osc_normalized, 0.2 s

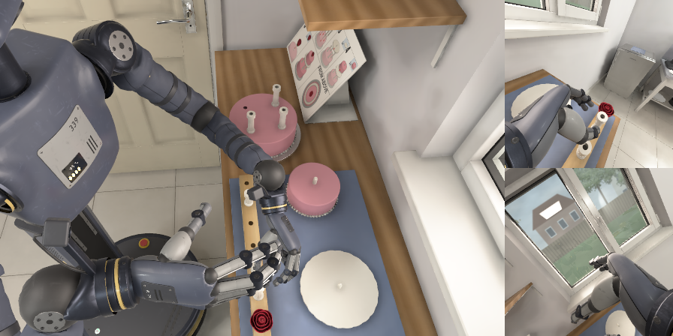R 493 -117 539, 37 91 -21, 92 -32 21, 96, tips 15 -12 123, 21 106 124, 4 106 125, -13 107 122, -28 104 102. L 527 -19 145, -21 -71 -67, -96 28 0, 40, tips 15 -19 124, 24 -74 126, 6 -74 125, -10 -40 66, -22 -39 60. Base. Camera 571 -314 980, -17 55 -82, 95 31 2

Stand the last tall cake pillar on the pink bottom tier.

[0.000, 0.000, 0.000, 0.000, 0.000, 0.000, -1.00, 0.000, 0.000, 0.000, 0.000, 0.000, 0.000, 0.000, 0.000, 0.000, 0.000, 0.000, 0.000, 0.000, 0.000, 0.000, -0.013, -0.049, -0.042, -0.007, -0.002, 0.014, 0.17, 0.000, 0.000, 0.000, 0.000, 0.000, 0.000, 0.000, 0.000, 0.000, 0.000, 0.000, 0.000, 0.000, 0.000, 0.000, 0.000, 0.000, 0.000]
